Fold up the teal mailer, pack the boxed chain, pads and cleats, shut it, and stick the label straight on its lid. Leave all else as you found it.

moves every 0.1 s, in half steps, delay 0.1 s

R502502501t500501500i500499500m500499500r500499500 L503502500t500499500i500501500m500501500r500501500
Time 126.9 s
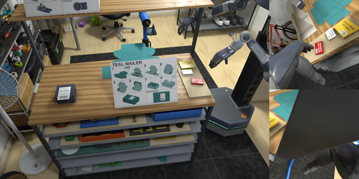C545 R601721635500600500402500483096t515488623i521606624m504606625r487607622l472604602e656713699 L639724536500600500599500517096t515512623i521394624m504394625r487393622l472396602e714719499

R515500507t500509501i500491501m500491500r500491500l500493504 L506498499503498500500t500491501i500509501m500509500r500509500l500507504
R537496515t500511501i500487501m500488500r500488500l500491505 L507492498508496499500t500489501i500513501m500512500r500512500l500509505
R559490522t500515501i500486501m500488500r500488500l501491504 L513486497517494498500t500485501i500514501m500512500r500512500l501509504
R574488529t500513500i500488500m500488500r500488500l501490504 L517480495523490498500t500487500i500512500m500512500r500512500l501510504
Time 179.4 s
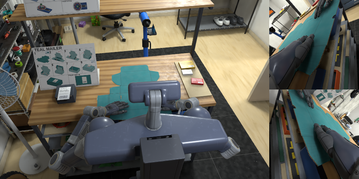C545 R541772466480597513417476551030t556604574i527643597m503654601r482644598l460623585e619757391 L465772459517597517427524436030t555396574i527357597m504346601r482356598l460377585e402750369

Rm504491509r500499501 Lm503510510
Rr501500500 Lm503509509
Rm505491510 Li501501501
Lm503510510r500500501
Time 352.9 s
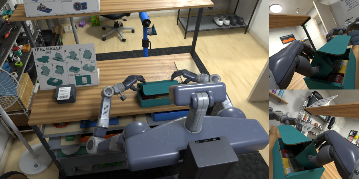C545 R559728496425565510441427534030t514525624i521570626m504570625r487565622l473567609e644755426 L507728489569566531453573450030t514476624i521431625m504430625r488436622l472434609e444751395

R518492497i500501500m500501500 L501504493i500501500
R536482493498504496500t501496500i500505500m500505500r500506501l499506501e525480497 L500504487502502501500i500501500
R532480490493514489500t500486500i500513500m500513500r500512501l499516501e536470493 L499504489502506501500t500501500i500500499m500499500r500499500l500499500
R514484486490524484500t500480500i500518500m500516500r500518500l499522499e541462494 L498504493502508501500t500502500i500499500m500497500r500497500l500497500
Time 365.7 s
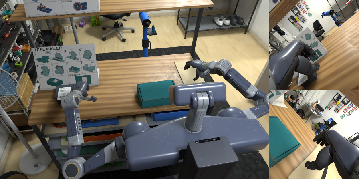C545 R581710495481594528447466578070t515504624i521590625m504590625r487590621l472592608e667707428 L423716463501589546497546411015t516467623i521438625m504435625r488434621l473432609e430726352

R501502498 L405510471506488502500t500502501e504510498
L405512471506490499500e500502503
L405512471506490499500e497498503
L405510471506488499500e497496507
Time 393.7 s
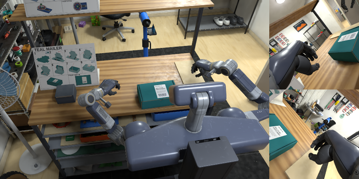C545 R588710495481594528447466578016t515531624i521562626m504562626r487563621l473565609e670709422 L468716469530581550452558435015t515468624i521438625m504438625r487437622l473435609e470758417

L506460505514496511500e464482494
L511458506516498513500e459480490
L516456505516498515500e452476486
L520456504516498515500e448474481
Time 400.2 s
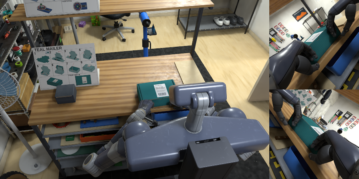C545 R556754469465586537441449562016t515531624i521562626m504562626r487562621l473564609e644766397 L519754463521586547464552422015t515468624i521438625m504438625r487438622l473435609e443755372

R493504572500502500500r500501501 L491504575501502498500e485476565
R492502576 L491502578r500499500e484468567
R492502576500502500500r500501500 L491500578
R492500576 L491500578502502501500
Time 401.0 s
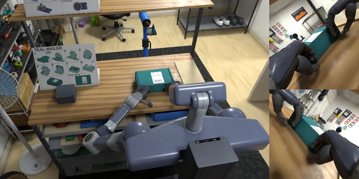C545 R552754504466586538442449564016t515531624i521562626m504562626r488562621l473564609e641757427 L515754499523586546463552423015t515468624i521438625m504438625r487438622l473435609e441742402

R492502576500504500500e489462555 L491502578500502500500
R492502573 L489500576
R493500572 L489500574e510448554
R495500563 L491502565
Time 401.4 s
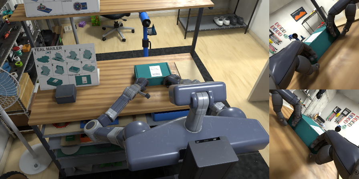C545 R550754519466586538444449565016t515531624i521562626m504562626r488562621l473564609e639751435 L513754514523586546461551423015t515468624i521438625m504438625r487438622l473435609e442735411

R495500550503502500500 L494500552
R496502527 L497500529
R499500507
L500502497500502500500
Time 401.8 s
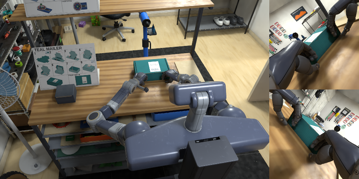C545 R549754530467586539444448565016t515531624i521562626m504562626r488562621l473564609e636746442 L512754526524586546462552423015t515468624i521438625m504438625r488438622l473435609e445728419

Rr500501501 Lr500499500
hold
R501500493t500496500i500503500m500504500r500504500l500504500 L502498491t500505500i500495500m500495500r500495500l500496500
R504486467t500492500i500508500m500508500r500507500l500508500 L505486468t500508500i500492500m500492500r500491500l500492500
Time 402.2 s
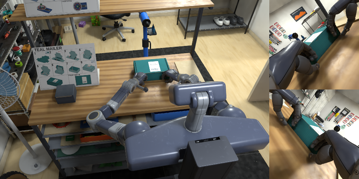C545 R549754530467586540444448565016t515531624i521562626m504562626r488563622l473565609e636746442 L512754526524586546461552424015t515468624i521438625m504438625r488437621l473435609e444728419

R510468441499500502500i500507500 L506470445r500493500
R520462441491504508500r500504500 L500460440495494496500
R528466459481508513500e522492492 L492458450489490491500e480486481
R534472481476510517500 L485462467484488487500e484472492
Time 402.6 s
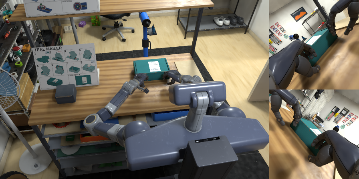C545 R551748521465586538446449567031t515524624i521569626m504570626r488570622l473572609e639749438 L512748517524586545463551422030t515475624i521430625m504430625r487429622l473428609e441730413

R538476495474512520500 L480464481479484485500
R538478498472512521500 L480464484477484484500
R538478498474512520500 L478462482480484484500
R539478496474512520500 L475462483480482484500
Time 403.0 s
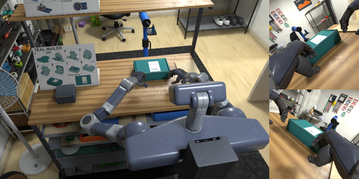C545 R559742518455586525460456580031t515524624i521570626m504570626r488570622l473572609e643747436 L509740511529589535477542412031t515476624i521430625m504430625r487429622l473427609e438725411

R538478495474512520500 L475464483479482485500
R537478496474512520500 L478464482479484485500
R538480498474512520500 L477464484478484482500
R539480496474512520500 L477464484478484482500e495462503
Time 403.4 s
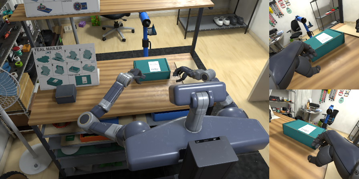C545 R568736517442581511475470592031t515524624i521570626m504570626r488570622l473572609e646746435 L503731507537590524496528404031t515476624i521430625m504430625r487429622l473427609e436719411

R538478495474512520500 L477464484479484485500
R538478495474512520500 L475464483479482485500
R538480495474512520500e514480501 L475464483480482484500
R537480496474512520500 L475464483480484484500
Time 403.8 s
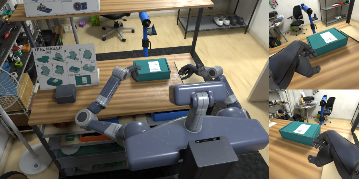C545 R575731516431572501488487598031t515524624i521570626m504570626r488570622l473572609e648744434 L498722503546588515511511401031t515476624i521430625m504430625r487429622l473427609e434712410

R538480495474512520500 L475464483479484485500
R538482495474512520500 L477466484479484485500
R538482495474512520500 L477466484480484484500
R538480495474512520500 L477466481478484482500
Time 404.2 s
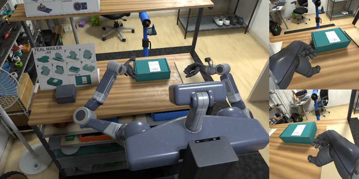C545 R582727515422562495496503600031t515524624i521570626m504570626r488570622l473572609e650743433 L494715500554584508523495403031t515476624i521430625m504430625r487429622l473427609e434708410

R538480495474512520500e506488505 L477464481477482484500e500462500
R536480493474512520500e514482501 L475464483479482485500e500460500
R533482494475512518500 L477468484480484486500e503470503
R522490495484508510500 L486482489489492491500e503478503
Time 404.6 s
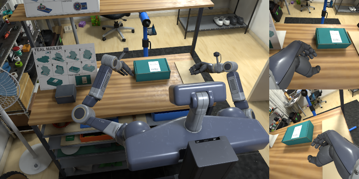C545 R590722514412548492504524597031t515524624i521570626m504570626r488570622l473572609e652741432 L489707496563577503533476409031t515476624i521430625m504430625r487429622l473427609e433701409

L495494493497498497500e502488501
hold
hold
L501504498
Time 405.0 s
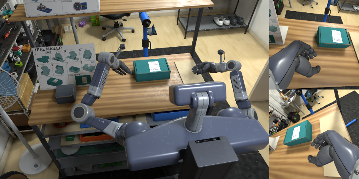C545 R593720514410543492506531595031t515524624i521570626m504570626r488570622l473572609e654740432 L487704495566575501536470412031t515476624i521430625m504430625r487429622l473427609e433699409

R500500497
hold
R497498497 L500504500
hold
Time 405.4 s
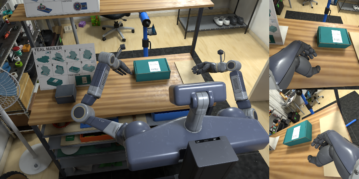C545 R593720514410543492506531595031t515524624i521570626m504570626r488570622l473572609e653740432 L487704495566575501536470412031t515476624i521430625m504430625r487429622l473427609e433699409

hold
hold
B500502500
B501506500
B503513499
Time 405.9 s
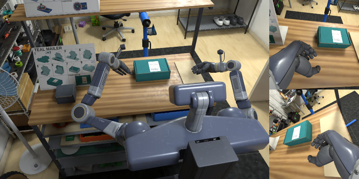C545 R592720514410543492506531595031t515524624i521570626m504570626r488570622l473572609e652740432 L487704495566575501536470412031t515476624i521430625m504430625r487429622l473427609e432700409

R497500497500500500500 B504520499
B505527499
R494500498 B506534499
B508540498
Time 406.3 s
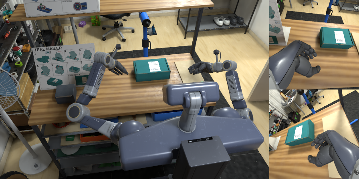C545 R583720514410543492506531595031t515524624i521570626m504570626r488570622l473572609e641740432 L477704496566575501536470412031t515476624i521430625m504430625r487429622l473427609e421700410

B509545498
B510550498
B511555497
B511559497
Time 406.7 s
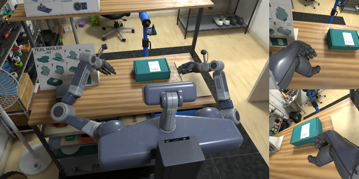C545 R566720514410543492506531595031t515524624i521570626m504570626r488570622l473572609e626740432 L460704497566575501535470411031t515476624i521430625m504430625r487429622l473427609e405700411

B512562497
B513565497
B513567497
B513569497
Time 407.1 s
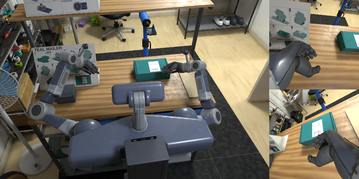C545 R539720515410543493507531595031t515524624i521570626m504570626r488570622l473572609e599740432 L434704499566575500534470411031t515476624i521430625m504430625r487429622l473427609e378700414

B513570497
B514570497
B514569497
B513568497
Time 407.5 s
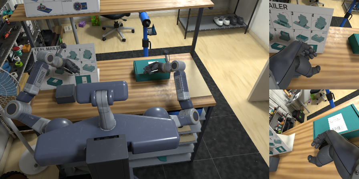C545 R509720516410543494508531595031t515524624i521570626m504570626r488570622l473572609e568740433 L403704501566575499534470411031t515476624i521430625m504430625r487429622l473427609e347700416

B513566497
B512564497
B512560497
B511556497
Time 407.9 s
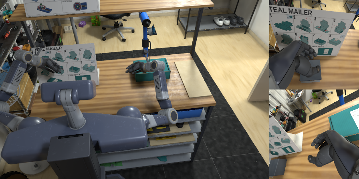C545 R481720518410543495509531595031t515524624i521570626m504570626r488570622l473572609e539740434 L375705503566575499533470410031t515476624i521430625m504430625r487429622l473427609e318700419

B510552498
B509548498
B508542498
B507536498
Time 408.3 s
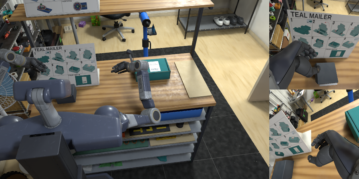C545 R456720519410543496510531595031t515524624i521570626m504570626r488570622l473572609e511740435 L349705506566575498532470410031t515476624i521430625m504430625r487429622l473427609e290700422

B506530499
B505523499
B503516499
B501509499
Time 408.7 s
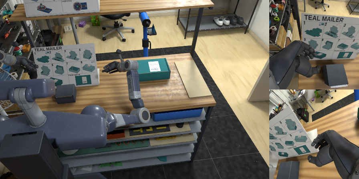C545 R444720520410543496510531595031t515524624i521570626m504570626r488570622l473572609e500740435 L337705507566575498531470410031t515476624i521430625m504430625r487429622l473427609e279700423

hold
hold
hold
hold
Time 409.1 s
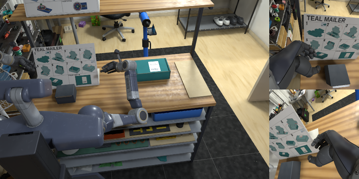C545 R443720520410543496511531595031t515524624i521570626m504570626r488570622l473572609e500740435 L337704507566575498531470410031t515476624i521430625m504430625r487429622l473427609e279700423

hold
hold
hold
hold
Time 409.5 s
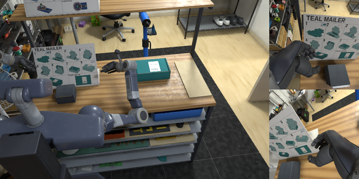C545 R443720520410543496510531595031t515524624i521570626m504570626r488570622l473572609e500740435 L337705507566575498531470410031t515476624i521430625m504430625r487429622l473427609e279700423

R497500516 L477502509
R495500537 L450502526
R492500558 L430502538
R487498570 L422504545
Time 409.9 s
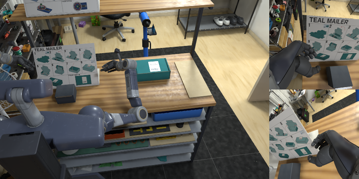C545 R443719524410543496510531595031t515524624i521570626m504570626r488570622l473572609e499738438 L332704510566575498532470410031t515476624i521430625m504430625r487429622l473427609e279700424

R486498571 L431508553
R488502565 L450516562500500500500e532484539
R488504562 L470522568e544480551
R485504560 L484526570e551478554
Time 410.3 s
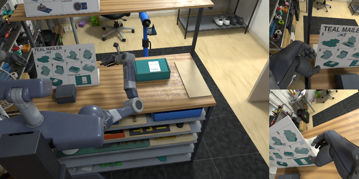C545 R440719539410543495510531595031t515524624i521570626m504570626r488570622l473572609e493731449 L317706522566575497531469410031t515476624i521430625m504430625r487429622l473427609e283699430

R478504549 L493530569
R471506536 L498530563
R466506516 L517530537
R463504498e489498507 L534528512
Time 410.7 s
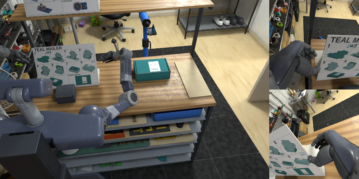C545 R434721552410543496510531595031t515524624i521570626m504570626r488570622l473572609e484725457 L315713539566575497531469410031t515476624i521430625m504430625r487429622l473427609e297696443

R461506491e495500503 L540528499
R461504491 L542526496
R461506491 L542528496
R464506494 L541526497
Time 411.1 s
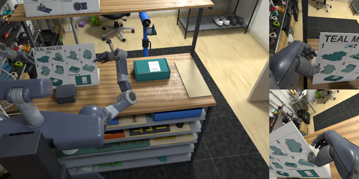C545 R427721551410543496510531595031t515524624i521570626m504570626r488570622l473572609e484726457 L322718540566575498531470410031t515476624i521430625m504430625r487429622l473427609e296700442

R478506495 L524516496
R493502497 L508506496
hold
hold
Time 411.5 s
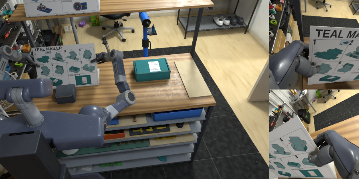C545 R422722550410543496511531595031t515524624i521570626m504570626r488570622l473572609e482727457 L328722540566575498531470410031t515476624i521430625m504430625r487429622l473427609e295703442

hold
hold
L501500496
L501498496
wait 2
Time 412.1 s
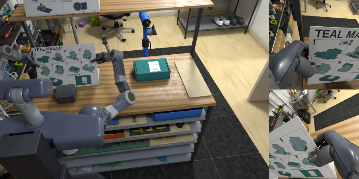C545 R422722550410543496511531595031t515524624i521570626m504570626r488570622l473572609e482727457 L328721540566575498531470410031t515476624i521430625m504430625r487429622l473427609e295703442

hold
Rt500506500i500494500m500494500r500494500l500495500 Lt500496500i500504500m500505500r500505500l500504500
hold
Ri500493500m500494500r500494500l500495500 Lt500496500i500504500m500505500r500505500l500505500
Rt500505500i500493500m500494500r500494500l500495500 Lt500497500i500505500m500505500r500505500l500505500
Rt500504500i500493500m500494500r500494500l500495500 Lt500497500m500505500r500505500l500505500
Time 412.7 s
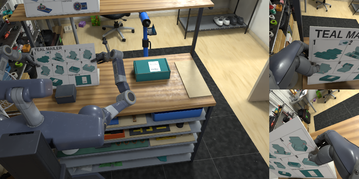C545 R422722550410543496511531595020t515529624i521564626m504564626r488565622l473568609e483727457 L328721540566575498531470410023t515472624i521434625m504435625r487434622l473431609e295703442

Rt500504500i500493500m500494500r500494500l500495500 Lt500497500i500505500m500505500r500505500l500505500
Rt500504500i500493499m500494499r500494500l500495500 Lt500497500i500505500m500505500r500505500l500506500
Rt500505500i500493499m500494499r500494500l500495500 Lt500497500i500505500m500505500r500505500l500505500
Rt500505500m500494500r500494500l500495500 Lt500496500i500505500m500505500r500505500l500506500
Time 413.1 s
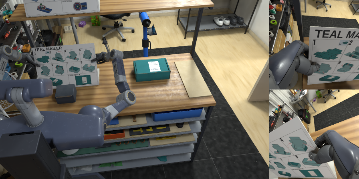C545 R422722550410543496510531595007t515534624i521555626m504557626r487557622l473561609e482727457 L328721540566575498531470410014t515469624i521440625m504441626r487440622l473438609e295703442

Rt500505500i500499500m500495500l500495500 Lt500496500i500505500m500506500r500505500l500506500
Rt500505499i500497499m500500499r500494499l500492500 Lt500496500i500505500m500506500r500505500l500506500
Rt501514495i499492497m500499498 Lt500496500i500505500r500504500
Rt502522490i499487494m501496497r501496498 Lt500496500i500504500m500501499
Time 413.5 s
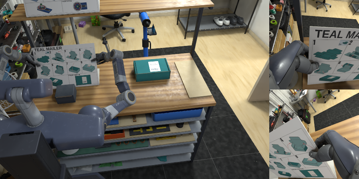C545 R422722550410543496511531595001t515537625i521553626m504552625r487551622l473555610e483727457 L328721540566575498531470410003t515465624i521446626m504447626r487446622l473445610e295703442

Rt503524488i498486493r501496498 Lt501492497i500504498m500503498l500504500
Rt502524489i498484493m501494497l500498500 Lt502482493i499508496m501505497r501503499
Rl500498499 Lt503475489i499511494m501508496r501505498
Rm500495498 Lt502477490
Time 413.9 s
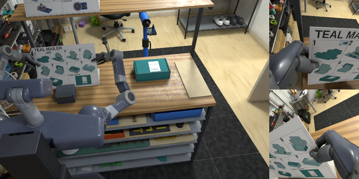C545 R422722550410543496510531595000t515539624i517552625m505551624r487550622l472550610e482727457 L328721540566575497531469410000t515462624i521449625m504448625r487447622l472450610e295703442

R501502498500500500500l501498499 Lt502477490i499512495m500509496
R501498498 L498498499
R500490503500500500500l501500500 L499492502500498497500
R501482506 L499484504
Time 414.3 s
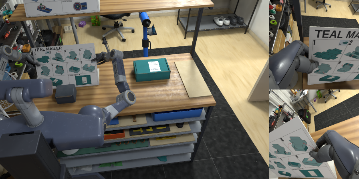C545 R422722551410543496510531595000t515539624i517551625m504551624r487550622l472549609e482727458 L328721540566575497531469410000t515462624i522449625m503449626r487448622l473451610e296703443

R499478504 L499480504
R500472500 L499472502
R501464498i503484493l499500500 L500462497
R501458496 L500458497
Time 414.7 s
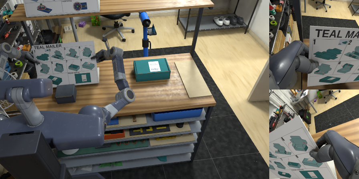C545 R421716552410543495510531595000t515539624i517552625m504551624r487549621l473549609e481722460 L328716541567574498531469410000t515462624i522449625m503449626r488448622l473451610e298698444

R501458496 L499458494
R501458496 L501460496
R501458496 L501458496
R501458496e495460509 L499458494
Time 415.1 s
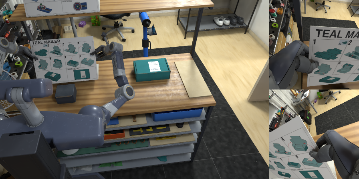C545 R422708552410543496510531595000t515539624i517552625m504551624r487549621l472549609e481718461 L328708541567574498531469410000t515462624i522449625m503449626r488448622l473451610e301694445

R501458496e494456511 L499460494
R501468496e492466509 L499468494
R501484496t501523490i503483492l501499500e492482506 L499486494
Re496492502
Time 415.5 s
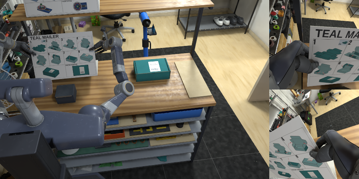C545 R422699552410543495510531595000t515539624i517552625m504551624r487549621l472549609e480712462 L328699541567574498531469410000t515462624i522449625m503449626r488448622l473451610e305688447

hold
hold
R504490483 L504490480r501505497e489488491
R508482465 L507480462
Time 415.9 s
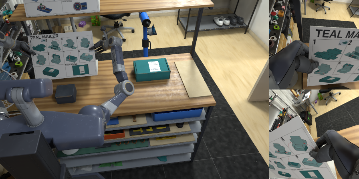C545 R422699552410543496510531595000t515539624i518551625m504551624r487549621l472549609e480712462 L328699541567574498531469410000t515462624i522449625m503449626r488448622l473451610e305688447

R513476449 L513476449
R520478441 L518478440
R522482438 L521484437
R523486436e538506472 L522488435
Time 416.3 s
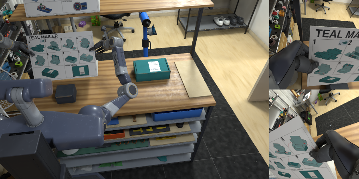C545 R425694541410543496510530595000t515539624i518551625m504551624r487549621l472549609e488715457 L331694530567574498531469410000t515462624i522449625m503449626r488448622l473451610e293689438

R524492432i502484493m500496498r500498499l499499500 L523492431
R525498428 L524496426
R525500428i502483492 L524500426e468504464
R525500428 L522502428e471498463
